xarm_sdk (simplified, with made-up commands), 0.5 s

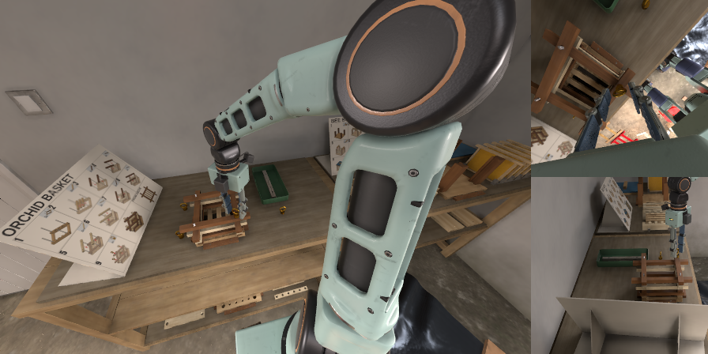R 401 131 165, 0 0 -100, -59 -81 0, 42. Base. Camera 3 117 629, 75 -17 -64, -22 -98 0
arm.set_servo_cartesian([400.5, 131.0, 165.2, 179.9, 0.2, -36.0])
arm.set_gripper_position(258)
base.move(0.0, 0.0, 0.0)

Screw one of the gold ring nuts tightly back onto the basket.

arm.set_servo_cartesian([400.4, 130.7, 165.3, 180.1, 0.0, 18.5])
arm.set_gripper_position(13)
